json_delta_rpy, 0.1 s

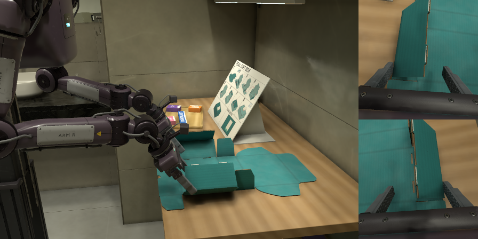R 436 -123 61, 57 4 -82, -1 -100 -5, 96. L 437 128 63, 58 -4 -81, 0 -100 5, 96. Base. Camera 319 -960 556, 10 93 -34, 99 -12 -3

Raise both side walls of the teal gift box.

{"right": {"position": {"x": 0.0, "y": 8.4, "z": 2.5}, "grip": 0.86}, "left": {"position": {"x": 0.0, "y": -8.1, "z": 2.3}, "grip": 0.86}}
